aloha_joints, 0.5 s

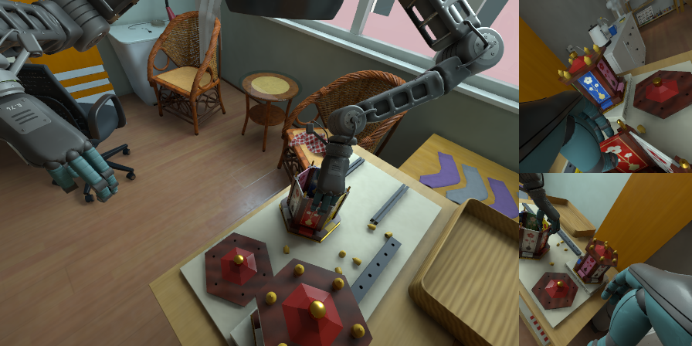R joints 35 49 -22 87 82 -80 -46, 571 -339 1145, 0 0 -100, 50 87 0, 63, tips 15 8 124, 23 86 125, 6 86 126, -10 40 66. L joints 47 45 -92 110 6 -55 78, 456 105 942, 7 -3 -100, -96 25 -8, 23, tips 15 -27 124, 24 -64 126, 6 -65 125, -10 -42 58. Torso joints 552. Base. Camera 820 -97 1438, -68 7 -73, 3 100 7
[0.827, 0.789, -1.604, 1.925, 0.112, -0.961, 1.356, 0.23, 0.015, -0.027, 0.124, 0.024, -0.064, 0.126, 0.006, -0.065, 0.125, -0.010, -0.042, 0.058, 0.619, 0.855, -0.388, 1.513, 1.432, -1.399, -0.809, 0.66, 0.015, 0.008, 0.124, 0.023, 0.086, 0.125, 0.006, 0.086, 0.126, -0.010, 0.040, 0.066, 0.552, 0.000, 0.000, 0.000]

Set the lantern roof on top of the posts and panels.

[0.953, 0.824, -1.565, 2.076, 0.290, -1.082, 1.270, 0.42, 0.015, -0.019, 0.124, 0.024, -0.074, 0.125, 0.007, -0.075, 0.125, -0.010, -0.040, 0.066, 0.619, 0.855, -0.388, 1.513, 1.432, -1.400, -0.810, 0.65, 0.014, 0.008, 0.124, 0.023, 0.086, 0.125, 0.006, 0.086, 0.126, -0.010, 0.040, 0.066, 0.552, 0.000, 0.000, 0.000]
